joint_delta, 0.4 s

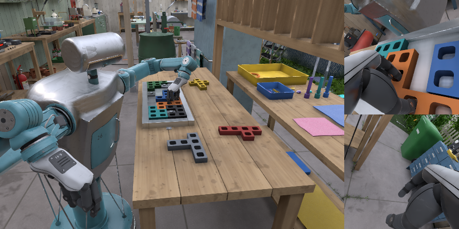R joints 144 100 -83 123 88 -97 31, 417 -460 991, 0 0 -100, 99 -17 0, 25, tips 15 19 124, 15 75 126, 6 43 74. L joints 104 88 -74 112 133 -99 -79, 373 363 883, -5 0 -100, 36 93 -2, 25, tips 15 -20 124, 16 -74 125, 7 -45 63. Torso joints 122. Base. Camera 700 -745 1380, -26 86 -44, 96 29 -1

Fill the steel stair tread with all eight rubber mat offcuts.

R500500500500500500500501t500500500i500500500m500500500 L513494516493513479519501t500502500i499499500m500502510 B500500500
